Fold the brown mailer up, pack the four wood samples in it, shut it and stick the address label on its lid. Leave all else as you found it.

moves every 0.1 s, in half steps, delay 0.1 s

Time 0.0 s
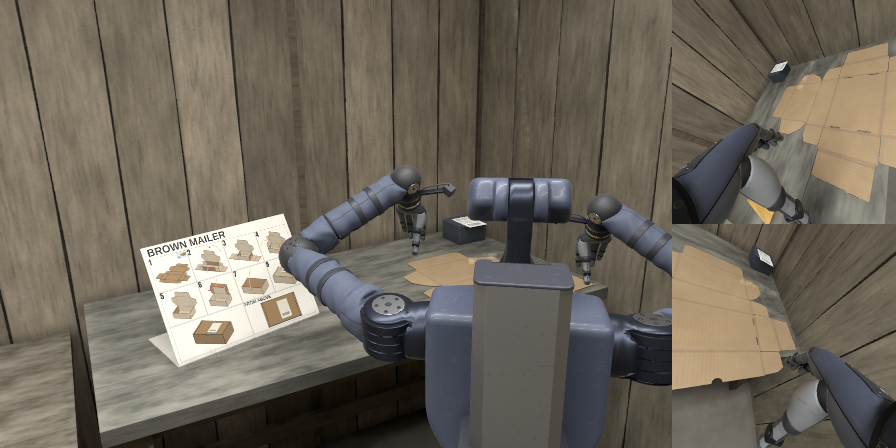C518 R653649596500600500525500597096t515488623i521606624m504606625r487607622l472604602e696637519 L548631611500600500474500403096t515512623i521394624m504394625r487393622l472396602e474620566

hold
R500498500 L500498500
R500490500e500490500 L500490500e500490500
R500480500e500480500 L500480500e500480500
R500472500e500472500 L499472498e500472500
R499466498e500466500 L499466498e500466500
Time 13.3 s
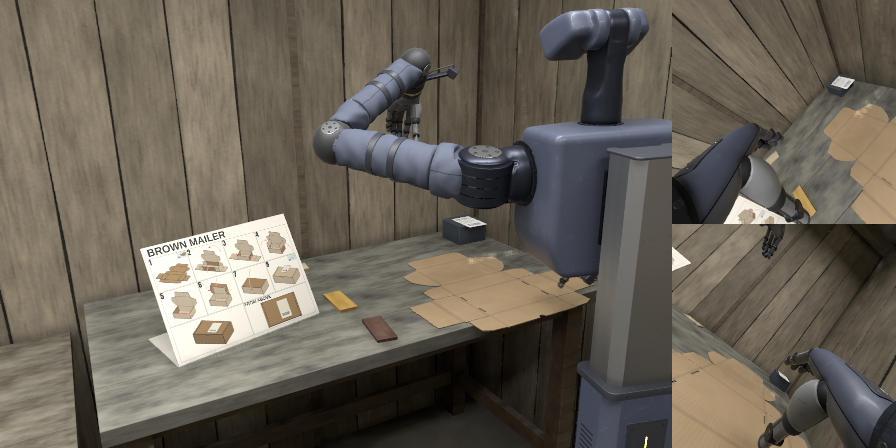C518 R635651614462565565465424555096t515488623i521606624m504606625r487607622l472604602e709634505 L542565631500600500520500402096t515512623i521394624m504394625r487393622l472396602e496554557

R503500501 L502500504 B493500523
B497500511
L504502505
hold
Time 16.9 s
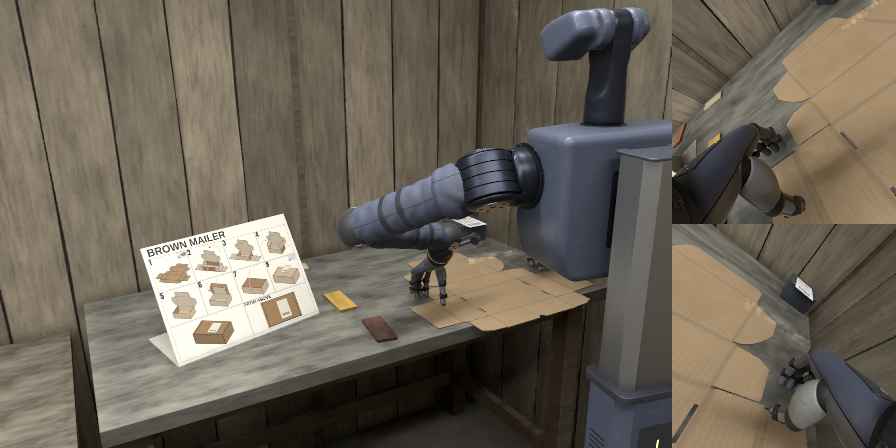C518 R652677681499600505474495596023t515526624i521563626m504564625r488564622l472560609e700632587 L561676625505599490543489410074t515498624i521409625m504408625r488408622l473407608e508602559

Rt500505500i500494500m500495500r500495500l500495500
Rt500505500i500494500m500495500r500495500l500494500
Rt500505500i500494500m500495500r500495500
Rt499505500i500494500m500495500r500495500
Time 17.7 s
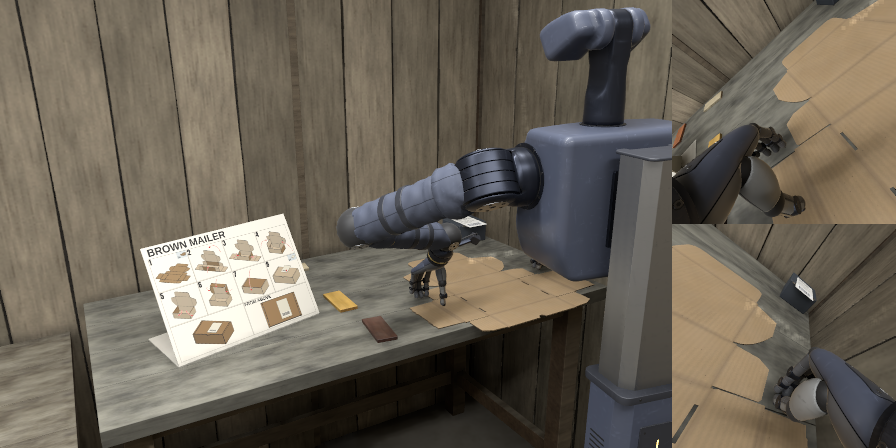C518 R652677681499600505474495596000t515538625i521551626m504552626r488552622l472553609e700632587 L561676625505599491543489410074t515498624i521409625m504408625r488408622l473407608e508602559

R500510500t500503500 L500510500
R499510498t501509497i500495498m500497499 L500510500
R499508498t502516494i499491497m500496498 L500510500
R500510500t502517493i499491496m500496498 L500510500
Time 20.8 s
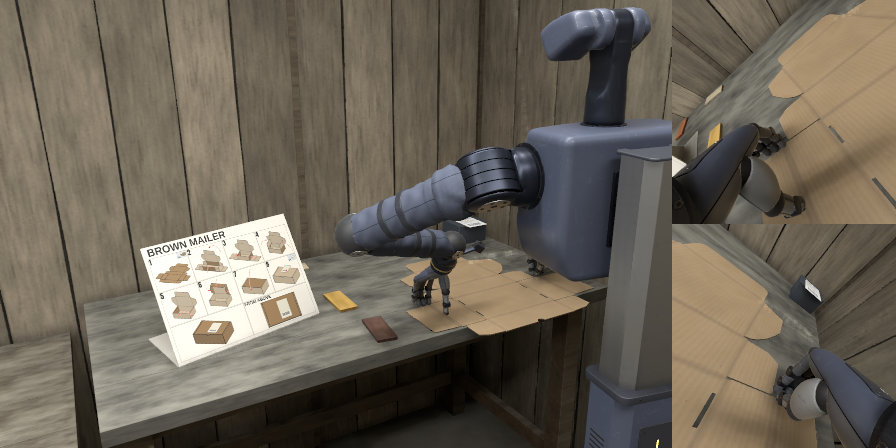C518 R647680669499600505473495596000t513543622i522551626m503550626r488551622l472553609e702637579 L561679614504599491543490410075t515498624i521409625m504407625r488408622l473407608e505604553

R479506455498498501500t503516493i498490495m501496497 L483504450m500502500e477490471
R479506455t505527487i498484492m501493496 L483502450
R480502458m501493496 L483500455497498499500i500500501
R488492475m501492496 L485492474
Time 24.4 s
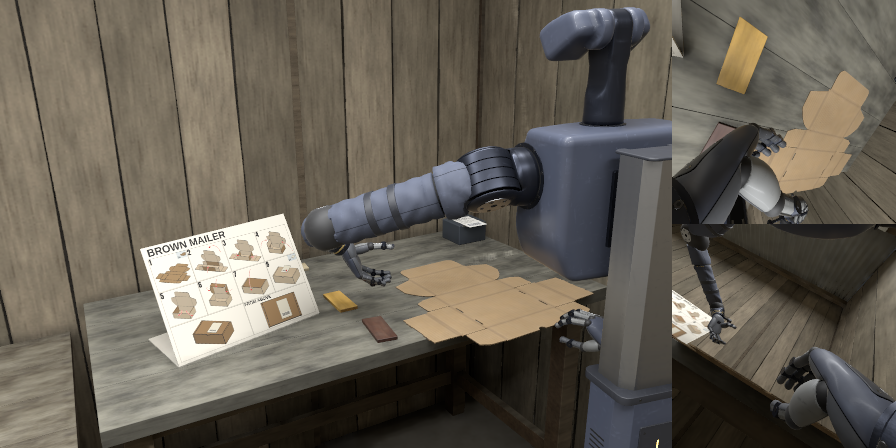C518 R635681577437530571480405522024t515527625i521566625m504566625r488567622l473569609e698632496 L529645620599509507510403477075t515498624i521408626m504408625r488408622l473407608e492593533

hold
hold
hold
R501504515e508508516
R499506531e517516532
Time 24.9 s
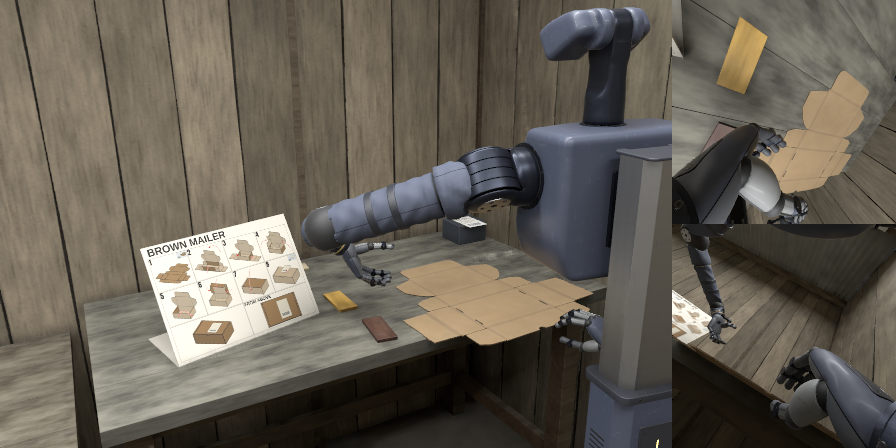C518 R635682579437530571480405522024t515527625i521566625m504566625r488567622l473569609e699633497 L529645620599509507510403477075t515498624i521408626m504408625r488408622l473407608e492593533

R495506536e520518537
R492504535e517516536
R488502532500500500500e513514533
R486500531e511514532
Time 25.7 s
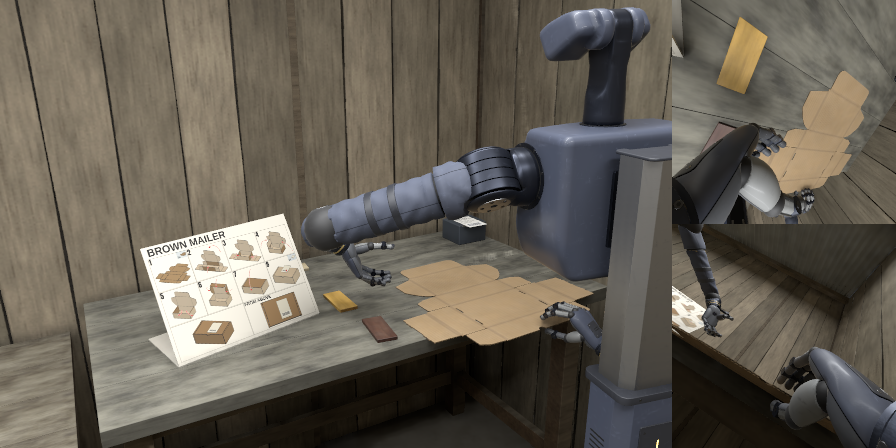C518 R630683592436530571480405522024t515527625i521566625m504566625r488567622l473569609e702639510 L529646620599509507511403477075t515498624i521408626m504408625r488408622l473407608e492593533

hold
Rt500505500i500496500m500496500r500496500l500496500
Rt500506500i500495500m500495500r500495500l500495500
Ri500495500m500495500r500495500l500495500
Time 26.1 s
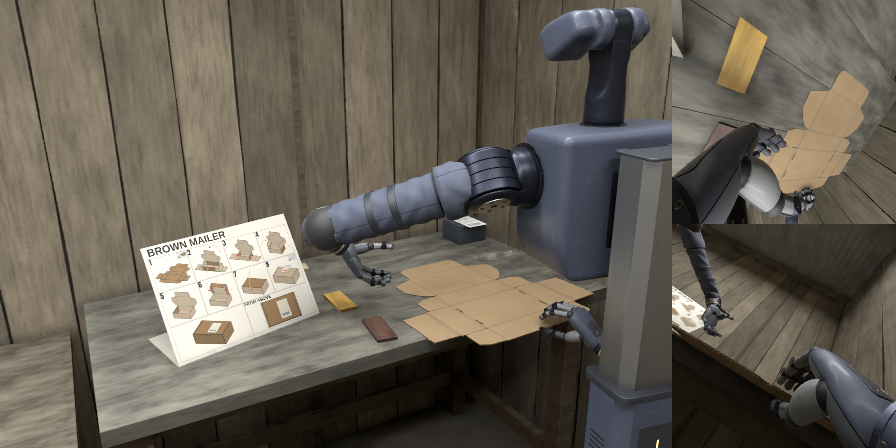C518 R630683592436530571480405522017t515531625i521563626m504563625r488564622l473565609e702639510 L529645620599509507511403477075t515498624i521408626m504408625r488408622l473407608e492593533

Rt500505500i500495500m500495500r500495500l500495500
Rt500505500i500495500m500495500r500495500l500495500
Rt500505500i500494500m500495500r500495500l500495500
Rt500505500i500494500m500495500r500495500l500495500
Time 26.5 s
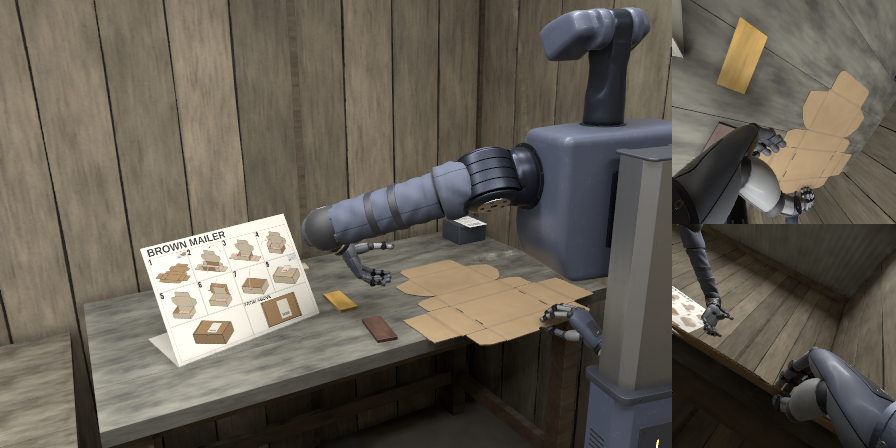C518 R630683592437530571480405522005t515537625i521557626m504557625r488558622l473559609e702639510 L529646620599509507511403477075t515498624i521408626m504408625r488408622l473407608e492593533

Rt500505500i500494500m500495500r500495500l500494500
Rt500502499i500498499m500499499r500493500l500494500
Rt501514495i499493497m500497498
Rt503525488i499487493m501494496r500497498
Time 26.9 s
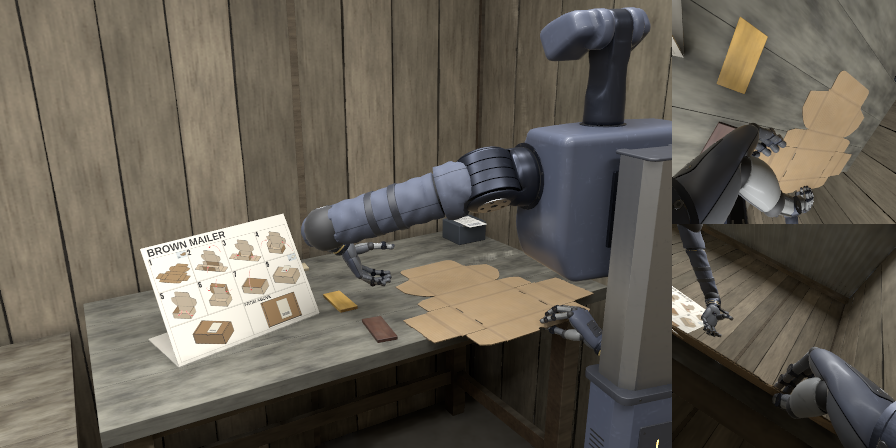C518 R630683592436530571480404522001t515539625i521554626m504555625r487552623l472552610e702639510 L529646620599509507510403477075t515498624i521408626m504408625r488408622l473407608e492593533

Rt504532484i499483492m501492496r501494497
hold
Rr501495498l500499500
hold
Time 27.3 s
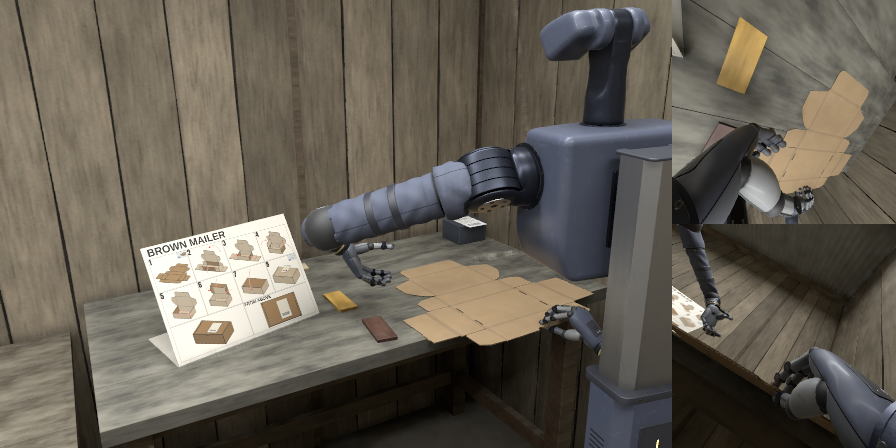C518 R630682592437529572480404521000t518540624i528552625m505553624r487552622l472551609e702639510 L529645620599509507511403477075t515498624i521408626m504408625r488408622l473407608e492593533

Rt501531484i491485493
hold
hold
hold
R497468508
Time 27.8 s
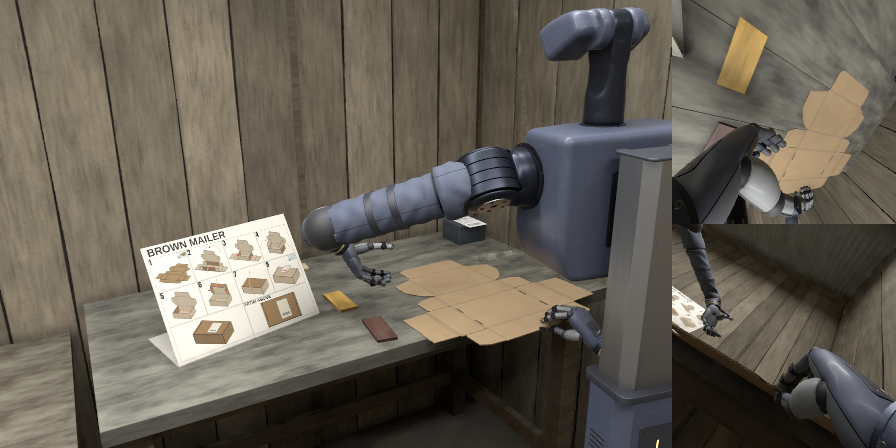C518 R630683592436529572480404521000t515541624i519553625m504554625r487553622l472551609e702639510 L529646620599509507510403477075t515498624i521408626m504408625r488408622l473407608e492593533

R494436516
R492422517
R493422512 L504504503
R494422511 L520524515
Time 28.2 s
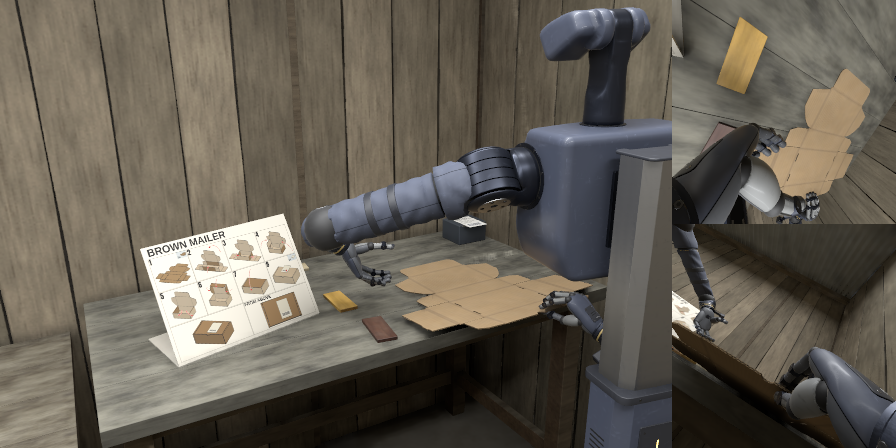C518 R629669595437530571479405522000t515541624i518554625m504553625r487552622l472551609e707635505 L529646620599509507510403477075t515498624i521408626m504408625r488408622l473407608e492593534

R494422511 L538546529e519522535
R494424511 L541560531
R495424513t503528486i501482492r501495498 L537562527
R496422511 L538558520
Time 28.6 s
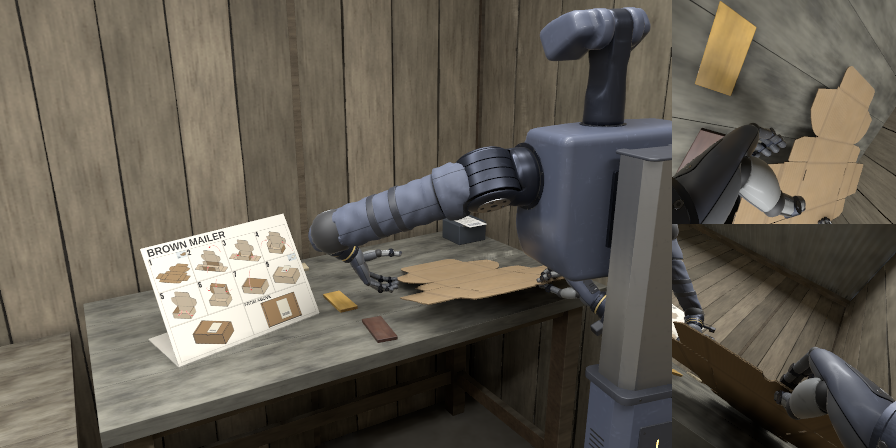C518 R627652598437530571479405522000t516542623i519554625m504553625r487551621l472551609e710632503 L536656626599509507510403477075t515498624i521408626m504408625r488408622l473407608e497600541

R495426509 L542548518
R497456504 L554530521
R500486500 L570514527
L575506529
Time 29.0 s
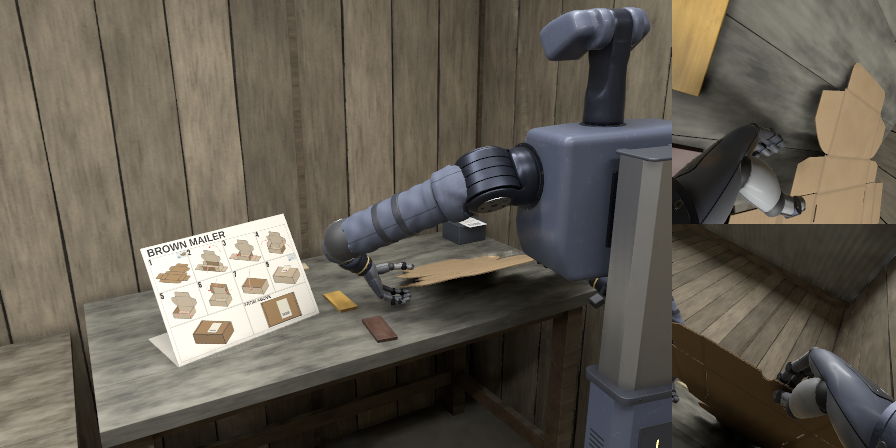C518 R626640599437530571479405522000t518541624i525554626m504553624r488551621l472551610e712630502 L547665631599509507510403477075t515498624i521408626m504408625r488408622l473407608e503605547

R500506500t500528485i495482491l501499499 L575504529e522506532
R502532495 L575504529e523504535
R505562487 L568504528
R506574484 L541502516
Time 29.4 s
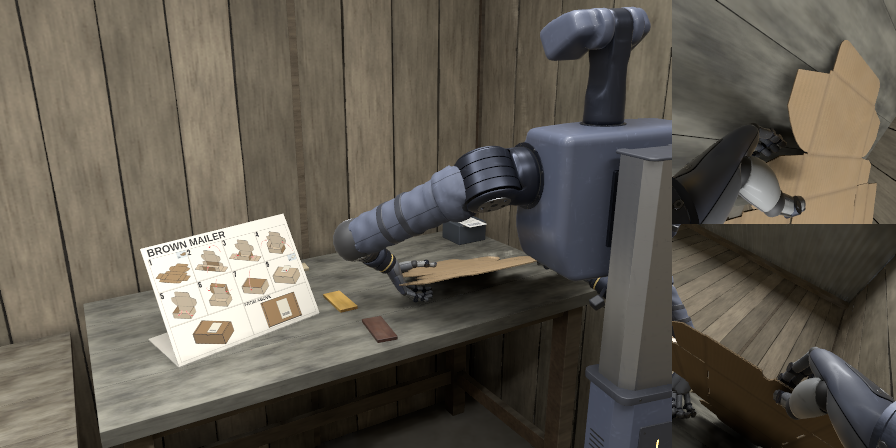C518 R627645598437530571480405522000t517542623i521554626m504553624r488551621l473550609e711631502 L564666637599509507510403477075t515498624i521408626m504408625r488408622l473407608e508607554

R506574484t500527486i499481491r501495498 L513500505
R504574485
R502574486 L497502499
R503570488
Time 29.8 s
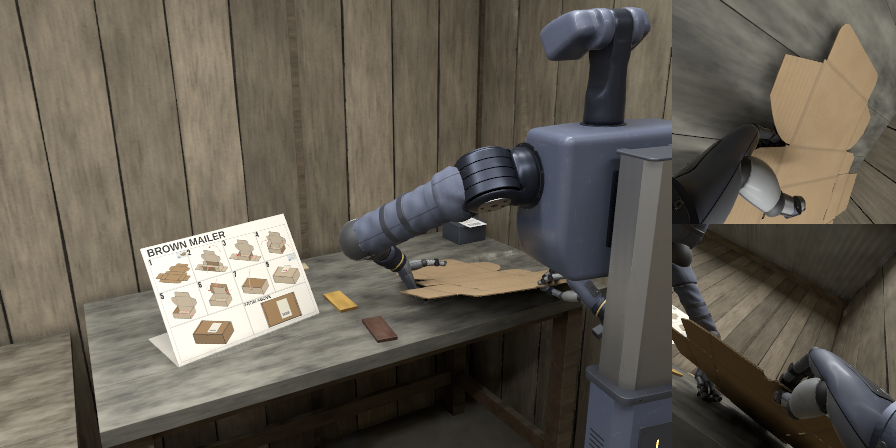C518 R628661595436529572480404521000t516542623i520554625m504553624r488549621l473550609e707634504 L567666638599509507510403477075t515498624i521408626m504408625r488408622l473407608e509608555

R504566489 L500502500
R503558492 L500502500
R502552495 L497502499i500500499
R503548496m500495498
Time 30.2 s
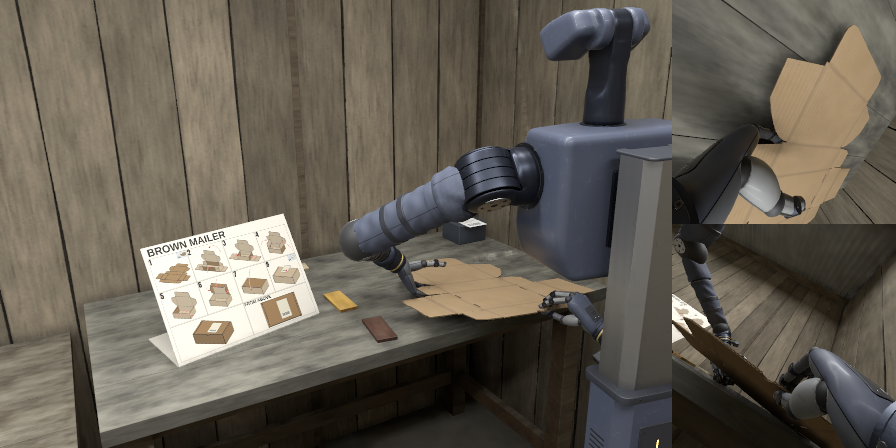C518 R629675593436529571480404521000t516541624i520554625m504553624r488550621l473550609e703637508 L567667638599509507510403477075t515498624i521408626m504408625r488408622l473407608e509608555

R502542499
R502526499
R500510500
R500504500 Li501501500
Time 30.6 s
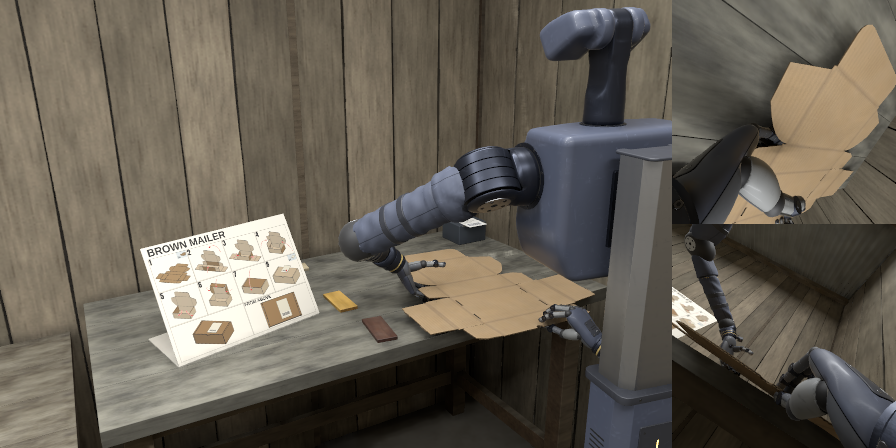C518 R629682592436529572480404521000t515540624i520554625m504553625r488551622l473550609e701639510 L567667638599509507510403477075t515498624i521408625m504408625r488408622l472407608e509608555

hold
Li501501501
Rt500522490i500487494m500496498r500496498 Li500501501
Rt500508497i500495498m500499499r500499499
Rt500499500i500501500m500501500r500501500l500501500
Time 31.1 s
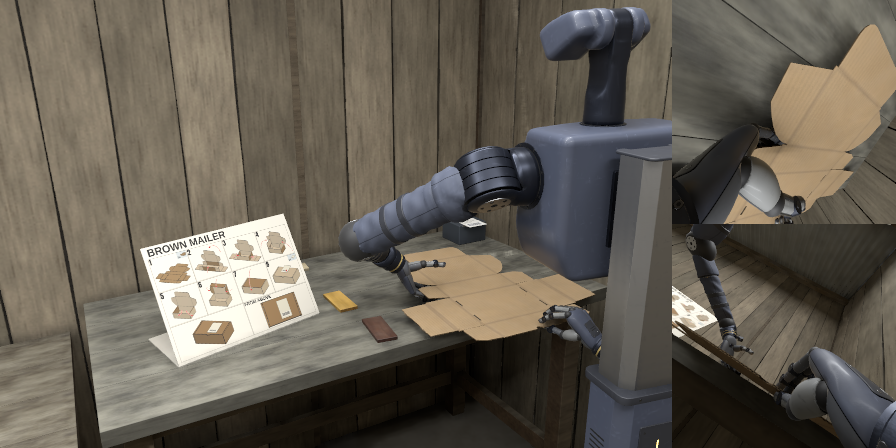C518 R629683592437529572480404521000t515540624i519554625m504553624r487551621l473550609e701639510 L567667638599509507510403477075t515498624i521408626m504408625r488408622l472407608e509608555

Rt500498500i500502500m500502500r500502500l500502500
Rt500498499i500503500m500503500r500503500l500504500
Rt500497499i500504500m500504500r500504500l500505500
Rt500493500i500508500m500507501r501508500l499509500
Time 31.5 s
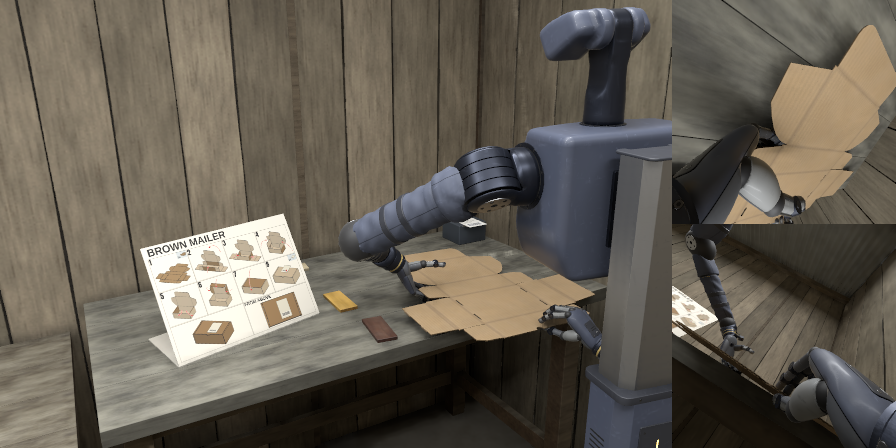C518 R629683592437530571480404522005t515537624i520557625m504556624r487554621l474553608e701639510 L567667638599509507511403477075t515498624i521408626m504408625r488408622l472407608e509608555

Rt500494501i501506500m500506501r500509500l500507500 Li500500499
Rl500508501
Rl500506501
Rm500501500 Li499500500
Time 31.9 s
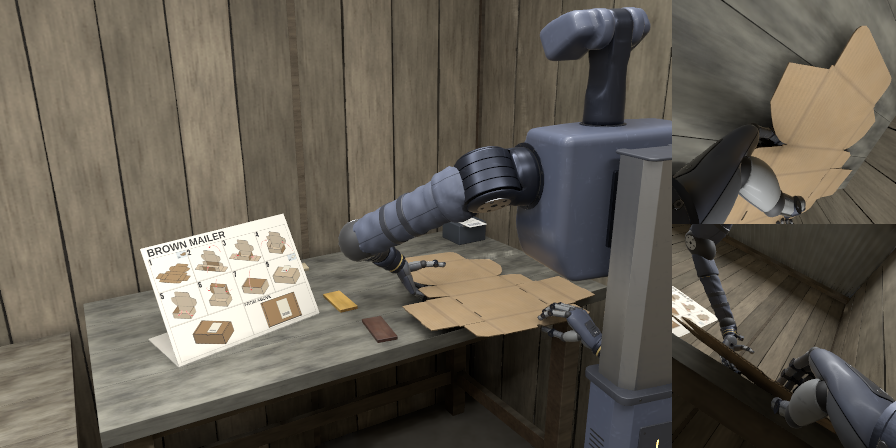C518 R629683592436530571480405522018t515530624i520563625m504563625r488563621l473563609e701639510 L567667638599509507511403477075t515498624i521408625m504408625r488408622l473407608e509608555

Rl499502500 Li499500501
hold
hold
R503500496
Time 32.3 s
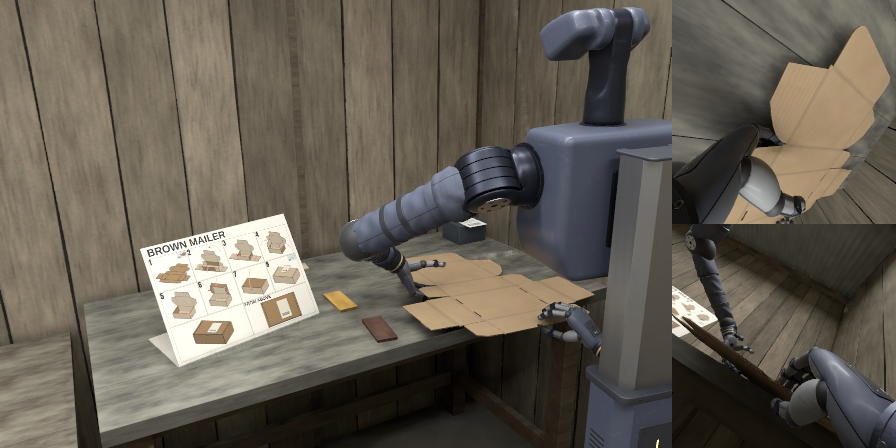C518 R629683592436530571480405522018t515530624i520563625m504563625r488564621l472566609e701639510 L567667638599509507510403477075t515498624i520408626m504408625r488408622l472407608e509608555

R513500476
R523500454
R527500445 Li501501500
R525494451497500499500t500504500i500497500m500496500r500496500l500495500
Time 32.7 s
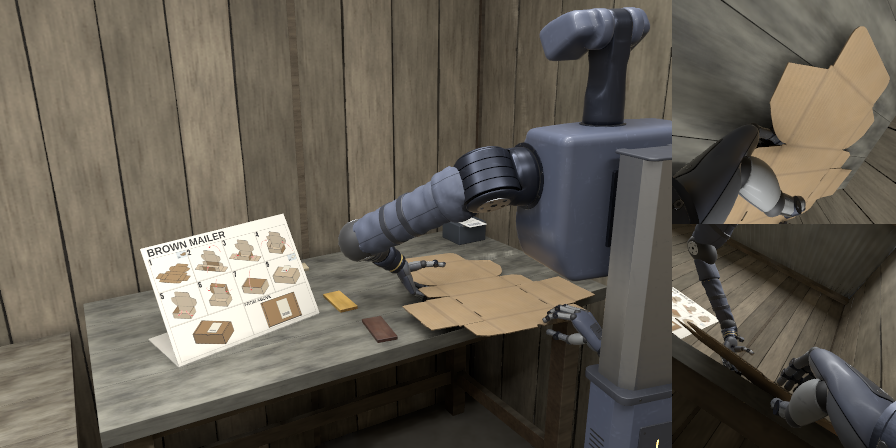C518 R632683586437530571480405522018t515530624i521563625m504563625r488564621l472566609e704636505 L567667638599509507511403477075t515498624i520408626m504408625r488408622l472407608e509608555

R515462471489496492500t500505500i500496500m500495500
R498430496481490483500t500505500i500496500m500495500r500495500l500494500
R477436526481492483500t500504500i500496500m500495500r500495500l500494500
R458460553484496485500t499504500i501496500m500495500r500495500l500494500
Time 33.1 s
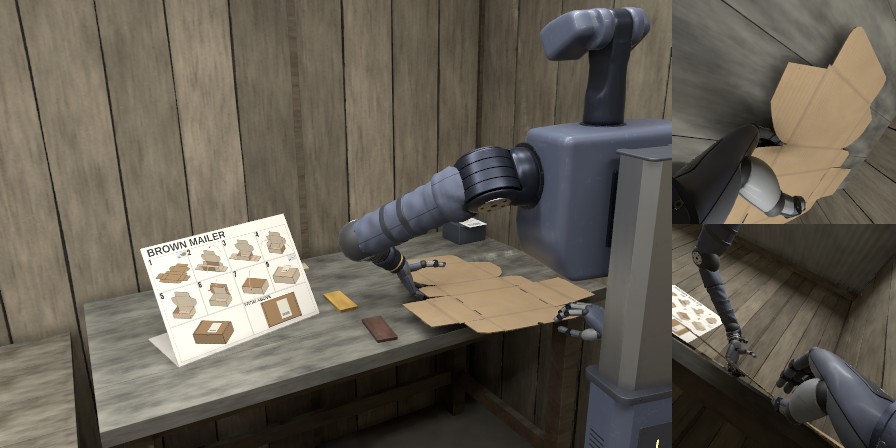C518 R634673581437542565470409530009t516535624i521559625m504558625r488559621l472560609e714627499 L567667638599509507510403477075t515498624i521408626m504408625r488408622l473407608e509608555

R445480570487496486500t499504500i501495500m500494500r500495500l501494500
R437488578488496488500t500504500i500495500m500495500r500495500 Li500501499
R435490579489498490500t500505500i500495500l500498500
R436490581490498487500t500504499i500498499m500498499 Li499500500
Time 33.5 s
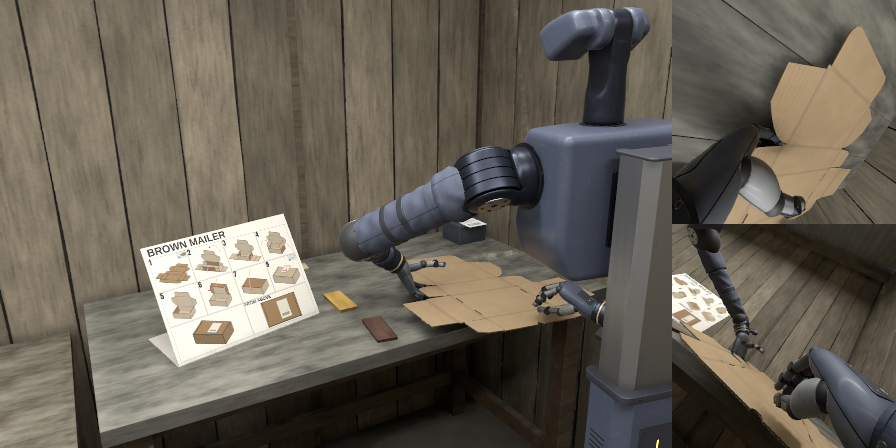C518 R621669597440555558461416538000t515540624i521554626m504551626r487552622l473553609e711635510 L567667638599509507510403477075t515498624i521408625m504408625r488408622l473407608e509608555

R436490581490498487500t501514495i499493497m501496498
R437494578489498490500t503524489i499487495m501493497
R448508564496498495500t502516493i499491497m500495498 Li500501500
R463522548504500503500t501506498i499495498m500498499
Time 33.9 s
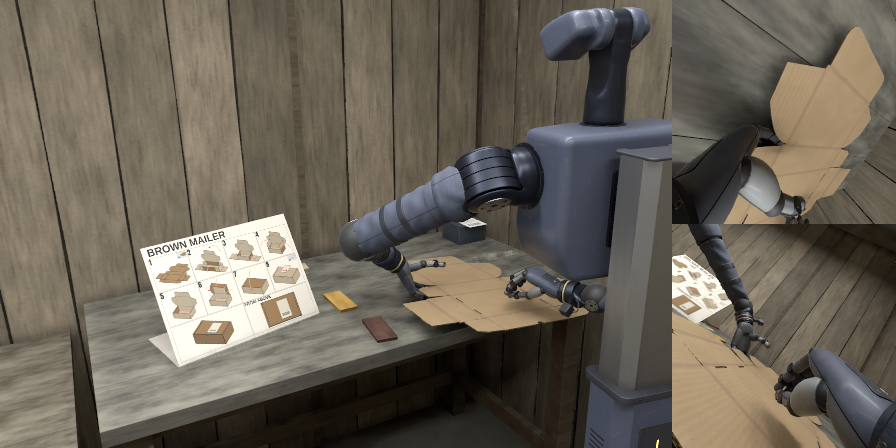C518 R608668613444564553453423544000t515545623i522552625m504550625r487551622l472552609e703644527 L567667638599509507511403477075t515498624i520408625m504408625r488408622l472407608e509608555

R472530535504500505500t501500500i499498499m500500499
R477530526504500503500t501500500
R486532518502500504500t500501499i500498499m500499500
R495534509501500502500t500502499m500499500 Li501501500
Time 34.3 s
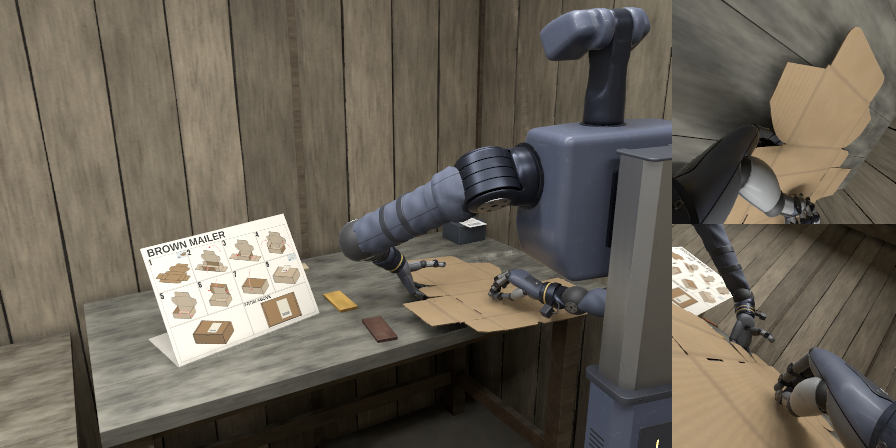C518 R602675621442561555456421542000t515543624i521553625m504550625r487551622l472552609e696646533 L567667638599509507511403477075t515498624i521408625m504408625r488408622l472407608e509608555

R499534503
R500536500t501505498i499495499m500498499 L503500501
R500542500t502514493i499488495m501494497 L511500506i500502501
R499546503t503517491i498483493m501491496r500496500l500497500 L521500512t500504500i500499501m500498499r500496500l500496498
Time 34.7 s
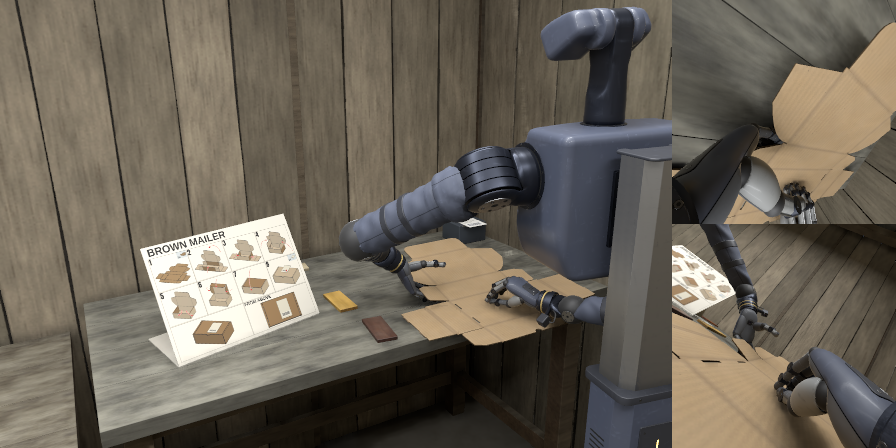C518 R602680621441559555457419540000t515550621i522556626m503552626r487551622l472552609e694647534 L567667638599510507511403477077t515498624i522406625m504406626r488407622l472406608e509608555

R498542501t502511495i498486495m501491497 L526496514t500505500i500498501m500497499r500495500
Rt502504499i498490497m501492498 L528492513i500497500l500496498
Rt501499501i499493497m501493498 L520484510l499496498
Rt501496502i498493497m501494498l500499500 L514476507l499496498
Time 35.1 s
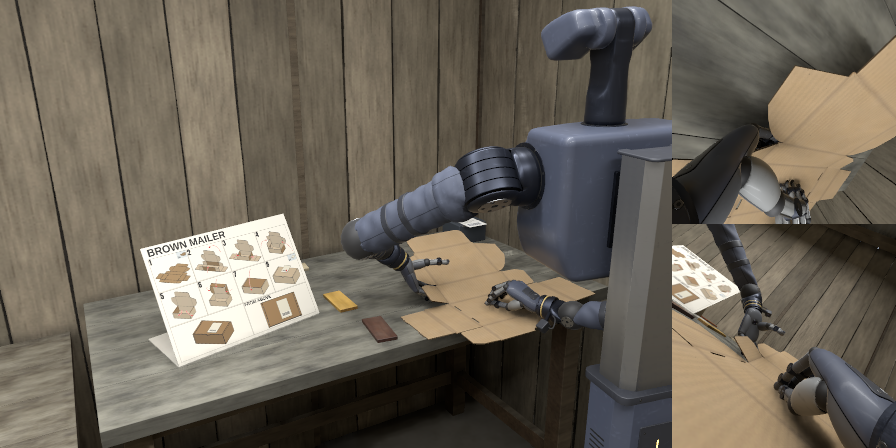C518 R602682621441558557457418539000t514552620i522556627m504554626r487550622l472550609e693647533 L570666640599511508513403477087t515503624i521402625m504401624r487399621l473405607e510607557

L511480506m500503501r500504501l499495498
Li500502501r500507501
L510490507m500506501r501509502
Li500503501m501507501r501510502
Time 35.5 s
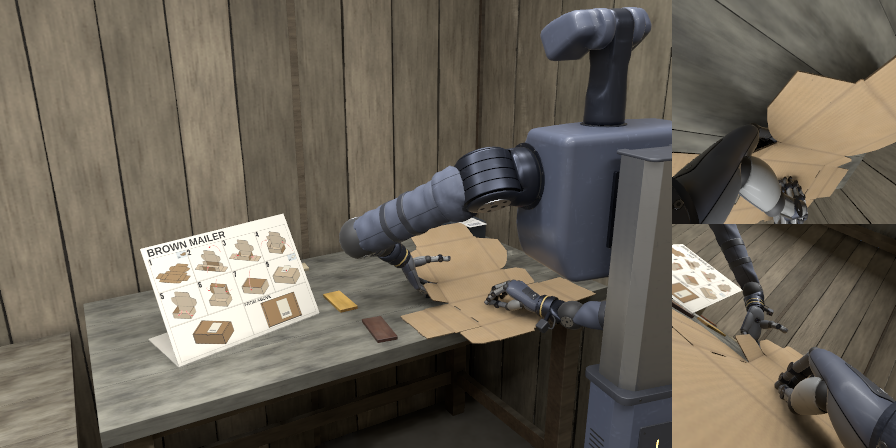C518 R602682622442558557457418539000t514552620i521557626m504554626r487550622l472549610e693647533 L570664640599511508512403477088t515503624i520401625m504399625r487396620l472400605e509607557

Lm501507501r501511502
Li501502500m501507501r501512502l500501500
Li501502500m500508501r501513502
Lr501514502l500501501
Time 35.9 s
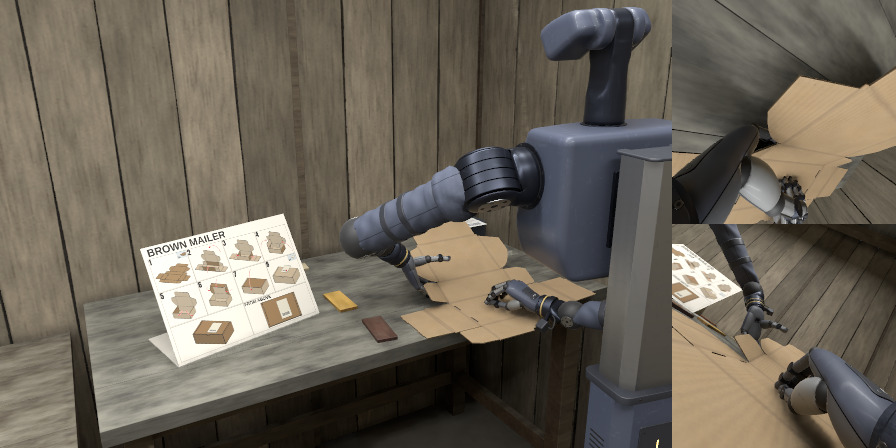C518 R602682622442558557457418539000t514552620i521557626m504554626r487550622l472549610e693647533 L570664640599511507512403477085t515503624i521404626m504401625r487398621l472401605e509607557

Li500499499
Lm500506500r501513502
L509492505498500496500r501514501
Li500499500l501501500
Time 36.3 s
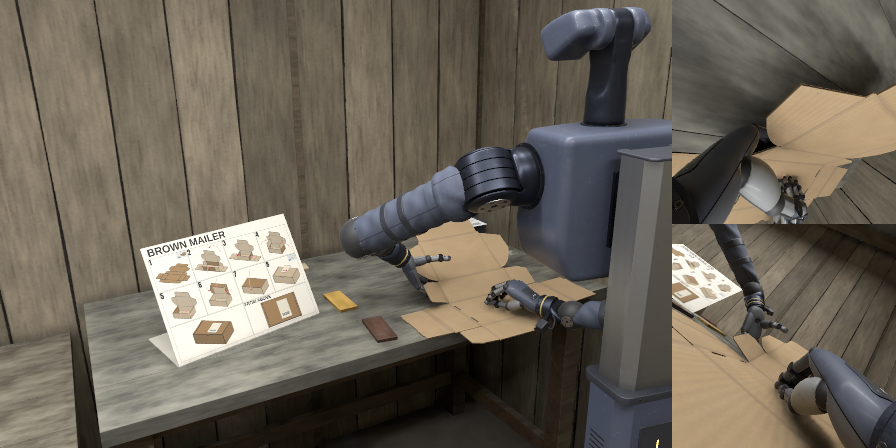C518 R602682622442558557457418539000t514552620i521557626m504554626r487550622l472549610e693647533 L571664640599510507512403477084t515503624i521404625m504404626r488400621l472402605e509607557

Lr500514501l501501501
Lm501503500l501500500
Lm501502500l500499500
Lm500501500r501514501l500501500
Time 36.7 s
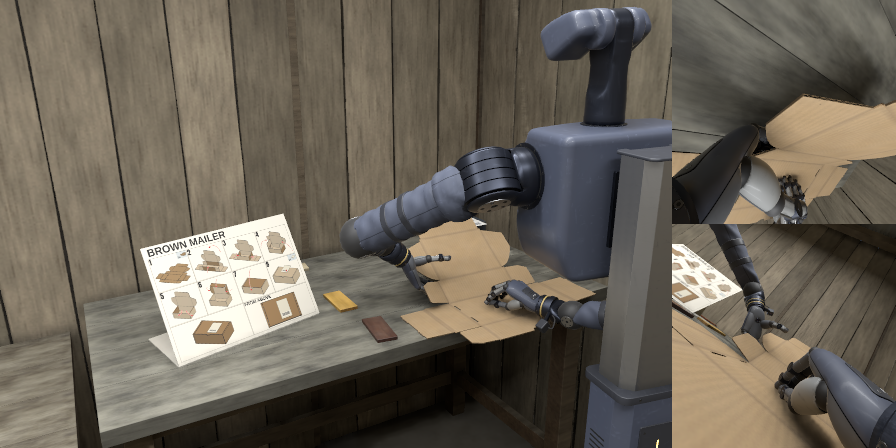C518 R602682622442558557457418539000t514552620i521557626m504554626r487550622l472549610e693647533 L571664640599510507512403477084t515503624i521403625m504406626r487401621l473402605e509607557

L506492504504502498500t500502500i500499500m500499500r501512502l499500500
L505488502516510501500m500498500l500501500
L504486500528516503500t500501500m500497500l500501501
L504488498532518503500
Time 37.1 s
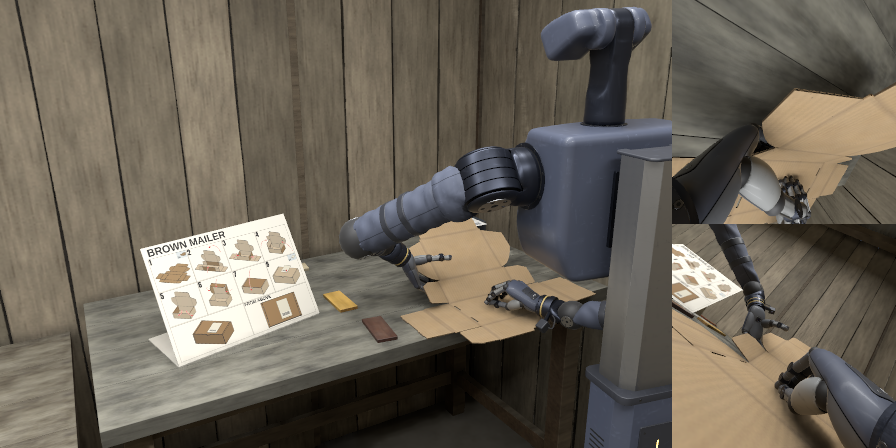C518 R602682622442558557457418539000t514552620i521557626m504554626r487550622l472549610e693647533 L571663639599512501512407465087t515505624i521402625m504403625r486401622l472403606e509607555

L503488492531520501500t500505500i500498501m500493500r502508502l500497499
L502486486530520499500t500507499i500491499m500491500r503506502l500495497
L500484480530520499500t500506499i500492498r503505502l500493496
L501486478530522499500i500495498r502503502e488502479
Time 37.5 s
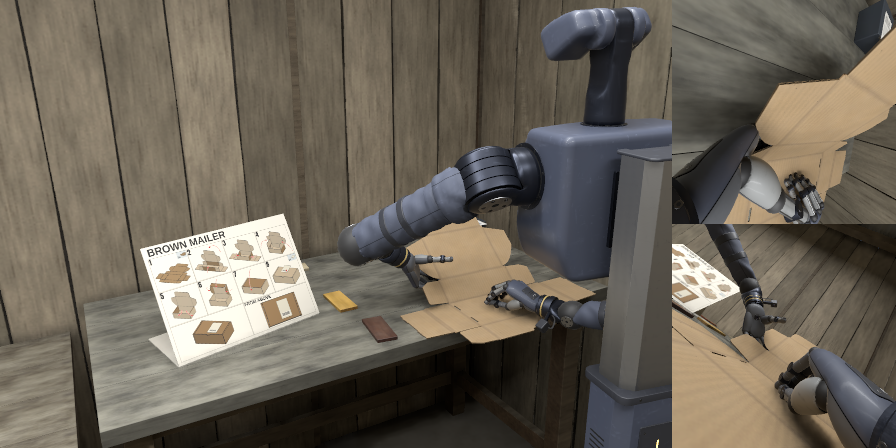C518 R602682622442558557457418539000t514552620i521557626m504554626r487550622l472549610e693647533 L571661635599513490505418442096t515511623i521395624m504394626r488398622l473400605e507610551

L501490478530524497500r502503502
L499494478528526498500r502503502
L500496480526528499500r501504501
L502500481524528500500r501504501l499498499
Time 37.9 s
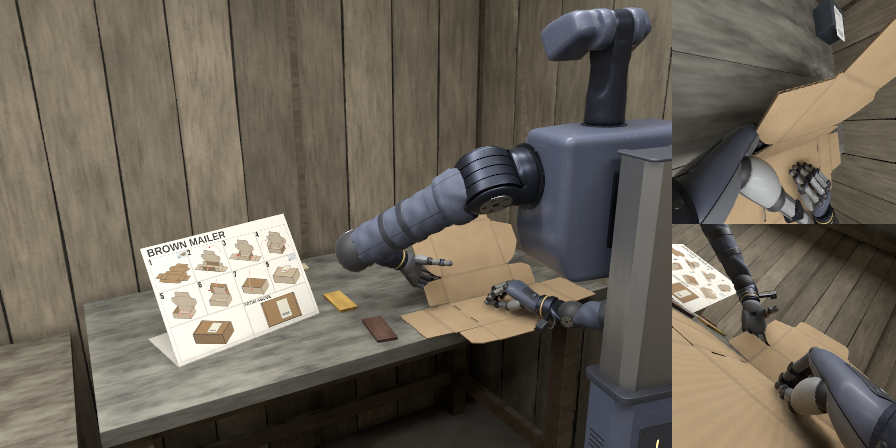C518 R602682622442558557457418539000t514552620i521557626m504554626r487550622l472549610e693647533 L571659629596516475492433426096t515512623i521393624m504392625r488394623l473398603e507612548

L502502481525528502500
L500504480524528500500m500502500r501504500
L500506480524530500500i500499500r501503500
L500506480524530500500
